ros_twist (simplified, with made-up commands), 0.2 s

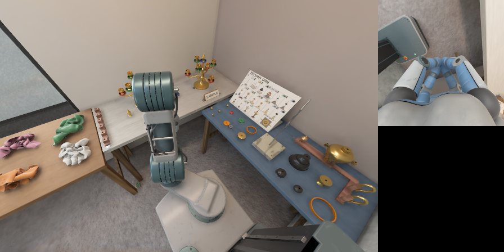R 484 -59 896, 0 0 -100, 39 -92 1, 1, tips 0 -10 159, 11 0 159, 0 10 159, -11 0 159. Base. Head -33 51. Camera 4 122 1549, 53 -34 -77, -54 -84 0

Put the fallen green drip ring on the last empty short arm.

twist: {linear: {x: 0.000, y: 0.000, z: -0.027}, angular: {x: 0.00, y: 0.00, z: 0.00}}
gripper: {position: 0.000}
thumb: {thumb_x: 0.000, thumb_y: 0.000, thumb_z: 0.000}
index: {index_x: 0.000, index_y: 0.000, index_z: 0.000}
middle: {middle_x: 0.000, middle_y: 0.000, middle_z: 0.000}
ring: {ring_x: 0.000, ring_y: 0.000, ring_z: 0.000}
cmd_vel: {linear: {x: 0.000, y: 0.000}, angular: {z: 0.00}}
head: {pan: 0.00, tilt: 0.00}
